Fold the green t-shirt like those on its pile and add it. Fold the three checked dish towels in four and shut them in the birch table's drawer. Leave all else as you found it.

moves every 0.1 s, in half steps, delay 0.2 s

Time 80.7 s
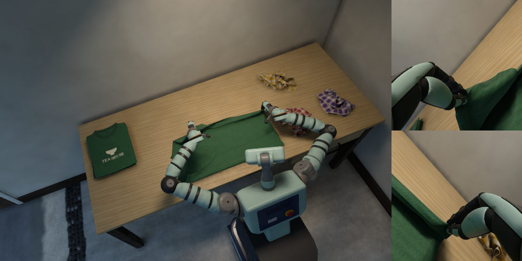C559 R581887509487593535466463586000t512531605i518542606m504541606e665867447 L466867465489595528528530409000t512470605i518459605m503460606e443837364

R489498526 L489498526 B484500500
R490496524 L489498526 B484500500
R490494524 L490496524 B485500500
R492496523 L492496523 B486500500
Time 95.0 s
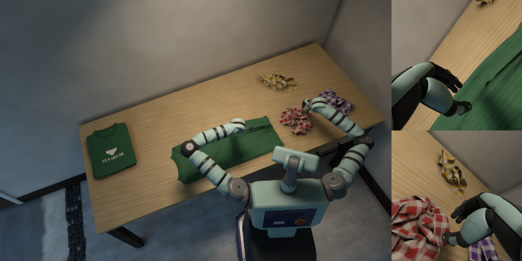C559 R639865489500600500496500600029t513519605i518560606m504560605e692836412 L531865460500600495520495402029t513481605i517440605m504440605e470815404

R464498462500468500500 L538500529503520500500
R466498461500466500500 L537502528501520499500m500499500
R466500461499466501500 L536502527503520500500
R466500463499468501500 L534502525503520500500
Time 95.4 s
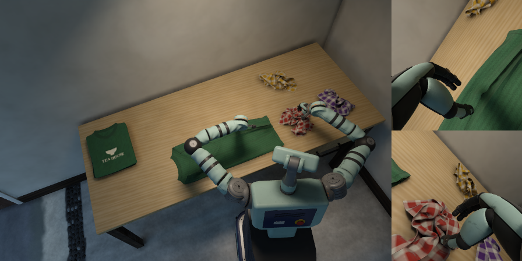C559 R630866479501600500468500595042t512512605i518567606m504567605e693837410 L540866468500600495503495400042t513488605i517433605m504433605e475818410

R467500465500468500500 L534504525503520497500
R467502465500468500500 L534506525503520497500
R469502466499468501500 L533506524503520500500
R470502468499468501500 L533506524503520500500
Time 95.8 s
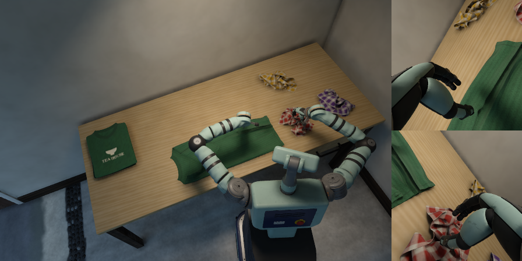C559 R624867473501600500449500586042t512512605i518567606m504567605e694839410 L547867473500600497490497401042t513488605i517433605m504433605e480822414

R471504466500468500500 L533506521503520500500
R471504469500468500500 L531508520503520497500
R473504470499466501500 L533508521503520497500
R473504470500466500500 L531508520503520500500
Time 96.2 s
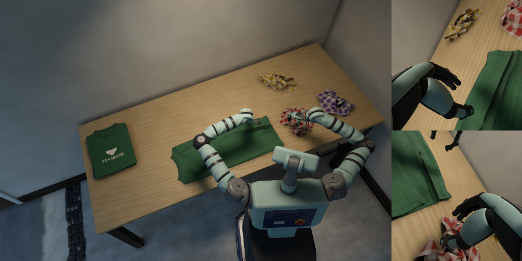C559 R617868466500600500429500571042t512512605i518567606m504567605e693841410 L555869479499600498474498403042t513488605i517433605m504433605e485826418

R474506472500468500500 L530510518503520500500
R474506475500468500500 L530510518501520499500
R474506475500468500500 L531510517501520499500
R476508476499468501500 L530510515503522500500
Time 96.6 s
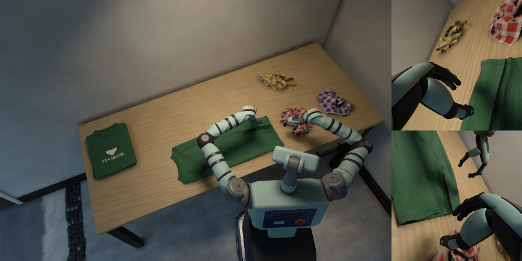C559 R611870460500600500414500551042t512512605i518567606m504567605e691844411 L562872484500600499460499408042t513488605i517433605m504433605e491830422

R476512476499468501500 L530512515501526499500
R479516476500468500500 L528516514501528499500
R480520478500468500500 L528518514501526499500
R480524480500468500500 L527520513501526499500
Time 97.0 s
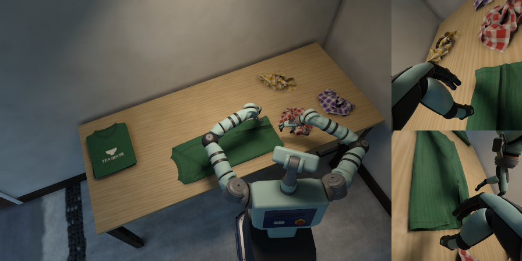C559 R606873455500600500404500528042t512512605i518567606m504567605e688848413 L568875488500600500444500417042t513488605i517433605m504433605e497834424

R480528480500468500500 L527524513500528500500
R480532480500468500500 L527524513500528500500
R481534482500468500500 L526526511501528499500
R483534483500468500500 L524526510503528500500
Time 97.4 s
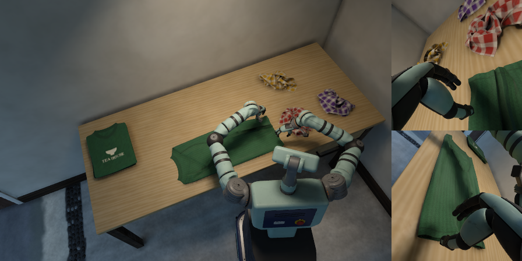C559 R602879451500600500400500503042t512512605i518567606m504567605e684853415 L575881491500600499428500431042t513488605i517433605m504433605e504840426

R484532485500470500500 L523524508501526501500
R490518490500480500500 L514514506500516500500
hold
L499496496
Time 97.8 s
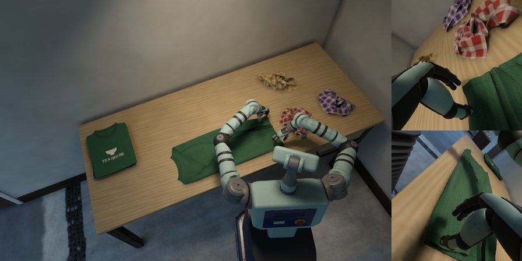C559 R599887448500600500402500480042t512512605i518567606m504567605e680858416 L580887494500600500416500446042t513488605i517433605m504433605e512844427

hold
R499500499 L500500494
R492518509501494499500 L504516487500506500500
R485532518501490499500 L506532480500512500500
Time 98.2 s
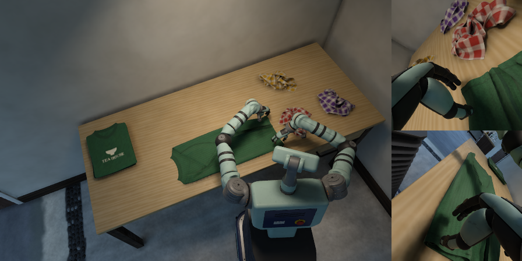C559 R598887448500600500402500479042t512512605i518567606m504567605e680858416 L580887494500600500415500447042t513488605i517433605m504433605e512845427

R486532517500490500500 L503532483501512499500
R492524509500490500500 L503524489501508499500
R496516501 L501516493500504500500
R499512499 L500510494
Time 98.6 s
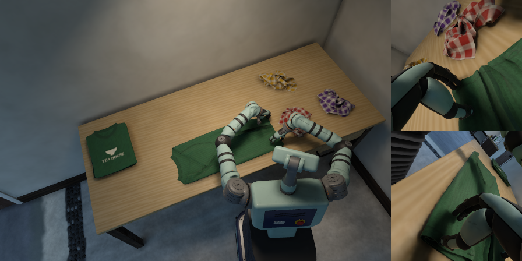C559 R596894452500600500404500472042t512512605i518567606m504567605e675862418 L581894491501600500411501454042t513488605i517433605m504433605e512849426

R499508499 L500508494
R499504499 L500504497
L499502499
hold
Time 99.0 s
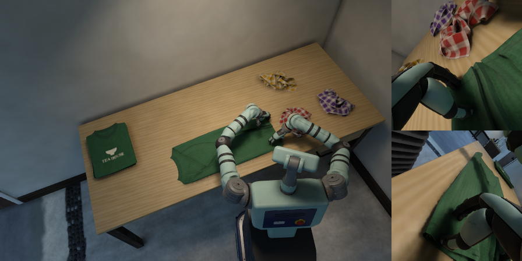C559 R596896452500600500404500471042t513512605i518566605m504566605e674863418 L582896491500600500411500454042t512488605i517433605m504433605e513850426

Lt500500499i501500500
hold
Rt500504500i500497500m500498500 Lt500497500i500503500m500503500
R499502499t500506500i500495500m500495500 L497502497t500495500i500505500m500505500
R496502499i500495500 L494502494
R494502497t500505500i500495500m500495500 L493502496t500495500i500505500m500505500
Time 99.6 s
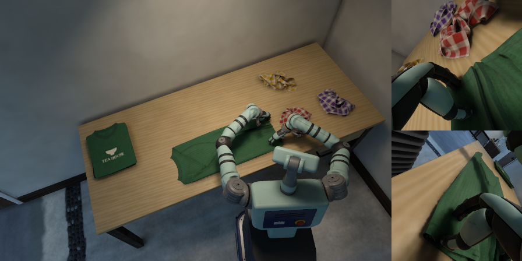C559 R596896452500600500404500471040t513512605i518565605m504565605e674863418 L582896491501600500411501454040t512487604i518434605m504434605e513851426

R494502497t500505500i500494500m500495500 L493502496i500505500m500505500
R494502497t500505500i500494500m500495500 L493502496t501496500i500505500m500505500
R494502497t500505500i500494500m500495500 L493502496t501496500i500505500m500505500
R494502497t500506500i500494500m500495500 L493502496t500496500i500505500m500505500
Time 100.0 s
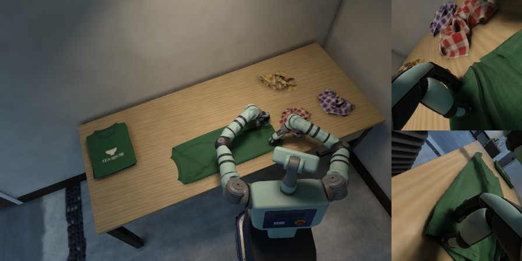C559 R594896451500600500404500471031t512516605i518560606m504560605e673863418 L581896490501600500411501454030t512483604i518439605m504440605e511851426

R494502497i500493499m500495500 L493502496t500496500i500505500m500505500
R494504497t501507499i500493499m500495500 L491502494t500496500i500505500m500505500
R494504497t501507499i500494499m500495500 L491502494t501496500i500505500m500505500
R494502497i500495500m500495500 L493502496t501496500i500506500m500505500
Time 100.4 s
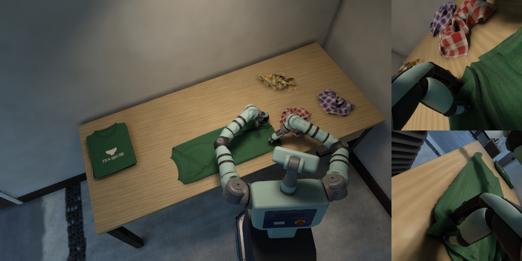C559 R593896451500600500404500471021t512520605i518554605m504554605e673863418 L580896490501600500411501454021t512479604i517444605m504446605e509851426

R496502496i500495500m500495500 L493502496t500496500i500506500m500505500
R497502497t500505500i500495500m500495500 Lt500496500i500506500m500505500
Rt500505500i500494500m500495500 Lt500495500i500507500m500505500
Rt500504500i500494500m500495500 Lt501495500i500508500m500506500
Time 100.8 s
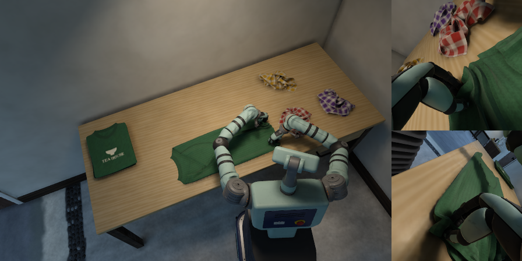C559 R592896451500600500404500471013t512523605i518549606m504549605e672863419 L579896489501600500411501454012t512475605i518448606m504451606e508851425

Rt500502500i500492499m500494500 Lt501493500i500509499m500506500
Ri500492497m500494499 Lt501493500i500510498m500507499
Rm500494499 Lt501495499i500506499m500504499
Rt501511497i499496498m500497498 Lt502483494i499512495m500507496
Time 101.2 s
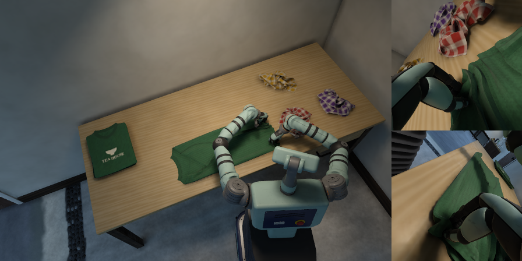C559 R592896451500600500404500471007t512523605i518542605m504543606e672863419 L578896489501600500411501454005t512473606i518455606m504456607e508851425

Rt502523492i498491496m500495496 Lt503471488i497520491m501511494
Rt504532486i498484492m501491494 Lt505464482i497523487m501513492
Rt505532485i498482490m501491495 Li496521488
Lm498512493
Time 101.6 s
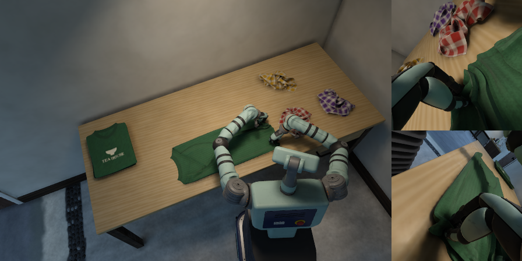C559 R592896451500600500404500471001t512527604i516540604m503541604e672863419 L578896489501600500411501454002t512473606i518459605m506458606e508851425

Li497522488
Rt505531485i498482490 Lm501513493
Rm502490495
Rt505532485
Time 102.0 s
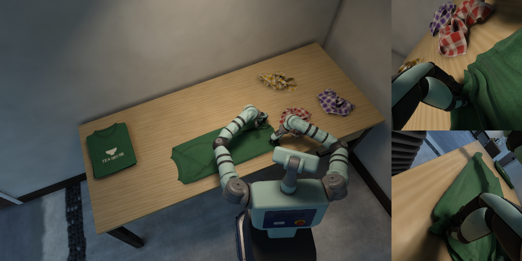C559 R592896451500600500404500471000t512528604i518539604m502541604e672863419 L578896489500600500411500454002t511472605i518458605m504457606e508851425

hold
Ri498481490
hold
hold
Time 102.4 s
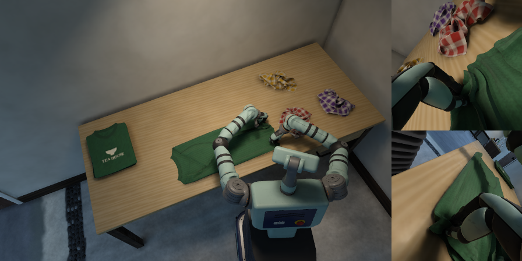C559 R592896451500600500404500471000t512528604i517539604m506541605e672863419 L578896489500600500411500455002t511472605i518458605m504457606e508851425

hold
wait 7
R500492497 L494492503
R499482496 L492482506
R496474496 L490474507
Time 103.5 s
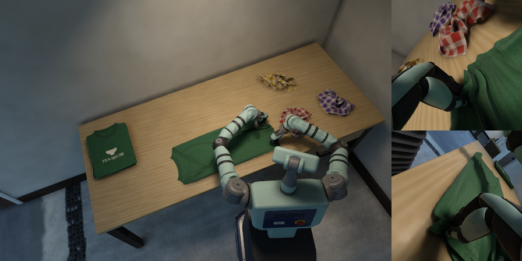C559 R592896451500600500404500471000t512527605i517539604m506540605e672863419 L578896489500600500411500454002t511472605i518458605m504457606e508851425

R491470494 L489468503
R486466492501500499500 L482466499501500499500
R479466487 L472466497503500497500e479484499
R467464485500500497500e473488516 L462464496501500496500
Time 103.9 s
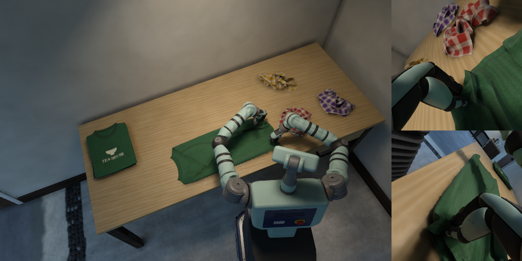C559 R590890450501600501404501471000t512527605i517539604m506540605e672859421 L575890491501600500411501454002t511472605i518458605m504457606e506848426

R459464482500500497500 L453464493501500496500
R450460479500500497500 L445462490501502496500
R449462478501500499500 L443462489501502496500
R467476485501500499500 L463474492
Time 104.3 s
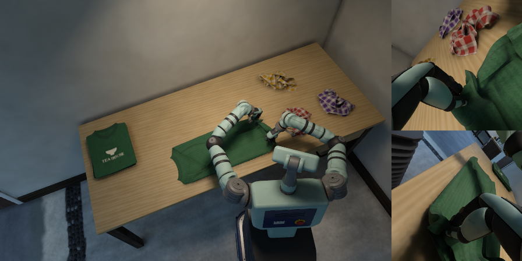C559 R582883446503600501404503471000t512527605i517539604m506540605e665855425 L566882490504600502411504455002t511472605i518458605m504457606e497844423

R490490493
hold
L503498497
hold
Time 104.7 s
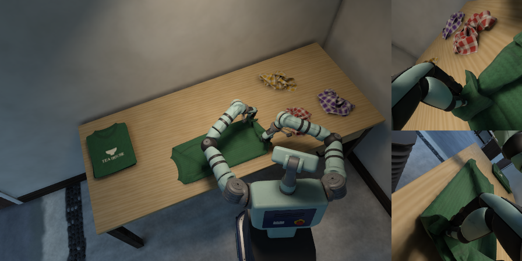C559 R578880445504600501404504471000t512527605i517539604m506540605e662853426 L561880489505600502411505455002t511472605i518458605m504457606e493844422

hold
hold
hold
hold
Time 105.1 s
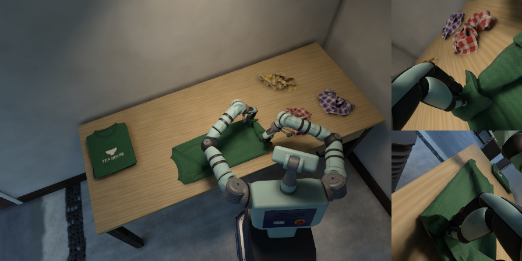C559 R578880445503600501404504471000t512527605i517539604m506540605e662853426 L561880489505600502411505455002t511472605i518458605m504457606e493843422

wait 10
R480476489501500499500 L480476492501498496500
R460454480501502499500 L457454483501496493500
R450448476503504497500 L448448479503496491500
R450450476 L448450479504498493500
